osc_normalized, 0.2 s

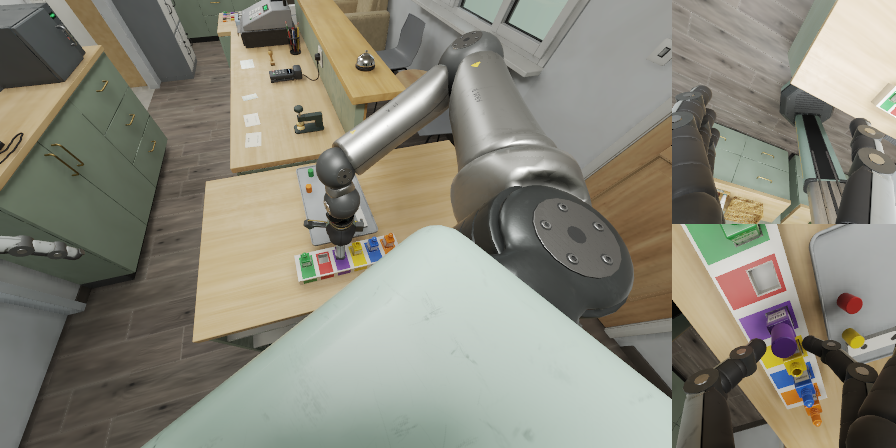R 351 -249 973, 6 -5 -100, 78 -62 8, 35, tips 0 -27 145, 23 103 129, 0 26 147, -23 103 129. L 491 269 1253, 0 0 -100, 0 -100 0, 126, tips 0 76 145, 23 -74 147, 0 -74 147, -23 -74 147. Base. Head -38 57. Camera 110 -43 1576, 43 -34 -84, -62 -79 0

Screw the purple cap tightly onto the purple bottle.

[-0.001, 0.001, -0.003, -0.002, 0.002, 0.104, 0.45, 0.000, 0.000, 0.000, 0.000, 0.000, 0.000, 0.000, 0.000, 0.000, 0.000, 0.000, 0.000, -0.002, -0.002, 0.001, 0.000, 0.000, 0.000, -1.00, 0.000, 0.000, 0.000, 0.000, 0.000, 0.000, 0.000, 0.000, 0.000, 0.000, 0.000, 0.000, 0.000, 0.000, 0.000, 0.000, 0.000]
